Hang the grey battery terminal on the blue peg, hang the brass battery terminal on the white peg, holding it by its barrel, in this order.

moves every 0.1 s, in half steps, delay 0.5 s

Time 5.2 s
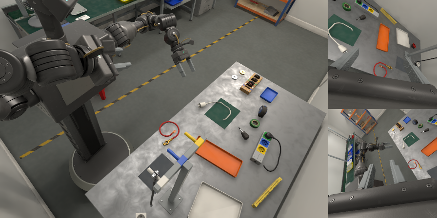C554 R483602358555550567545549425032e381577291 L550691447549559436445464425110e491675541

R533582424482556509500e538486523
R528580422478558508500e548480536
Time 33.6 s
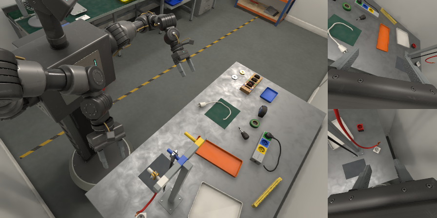C554 R471673312521584450425481436056e423576314 L550691447549559436445464425110e491675541

hold
hold
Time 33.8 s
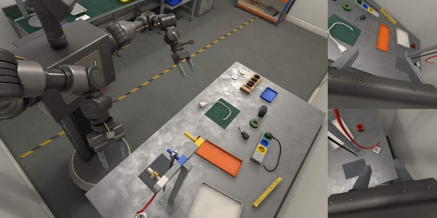C554 R471673312521584450425481436056e423576314 L550691447549559436445464425110e491675541

hold
hold
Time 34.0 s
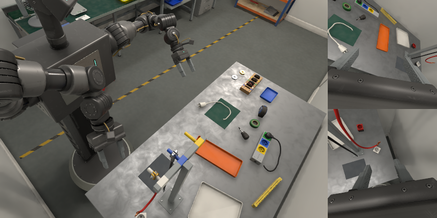C554 R471673312521584450425481436056e423576314 L550691447549559436445464425110e491675541

hold
hold
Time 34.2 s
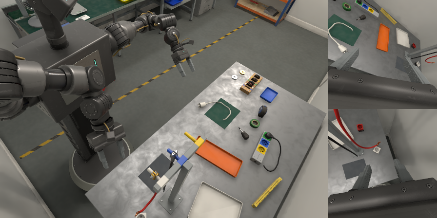C554 R471673312521584450425481436056e423576314 L550691447549559436445464425110e491675541

done
